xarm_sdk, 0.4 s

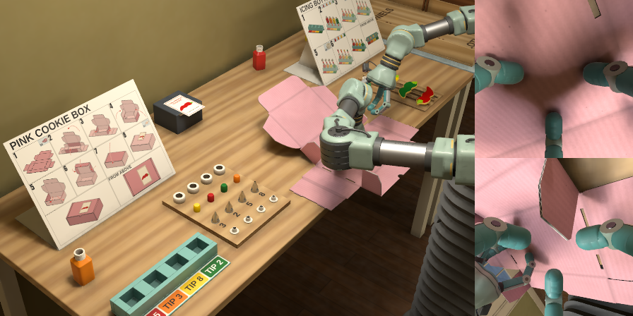R 576 -39 93, 5 48 -88, -73 -58 -36, 44, tips 0 -30 133, 26 14 132, -26 15 133. L 510 130 10, 0 0 -100, -12 99 0, 59, tips 0 37 138, 33 -19 139, -32 -19 139. Base. Camera -358 1406 1123, 59 -56 -59, -68 -73 1
right.set_servo_cartesian([576.0, -39.4, 93.1, -157.5, 18.6, -43.8])
right.set_gripper_position(263)
right.move_thumb(0.0, -30.2, 132.8)
right.move_index(25.8, 14.4, 132.2)
right.move_middle(-26.1, 15.1, 132.8)
left.set_servo_cartesian([509.6, 130.1, 9.6, -179.8, 0.1, -173.3])
left.set_gripper_position(351)
left.move_thumb(0.0, 36.9, 138.4)
left.move_index(32.5, -18.9, 138.8)
left.move_middle(-32.5, -18.8, 138.8)
base.move(0.0, 0.0, 0.0)

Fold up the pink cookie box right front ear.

right.set_servo_cartesian([489.8, -98.5, 87.7, -155.9, 36.5, -35.4])
right.set_gripper_position(265)
right.move_thumb(0.0, -30.2, 132.9)
right.move_index(25.6, 14.2, 132.3)
right.move_middle(-26.2, 15.3, 132.8)
left.set_servo_cartesian([510.3, 131.1, -2.5, -180.1, 0.0, -173.2])
left.set_gripper_position(368)
left.move_thumb(0.0, 37.7, 140.1)
left.move_index(31.6, -21.9, 141.7)
left.move_middle(-35.1, -19.4, 140.2)
base.move(-0.1, 0.0, 0.0)
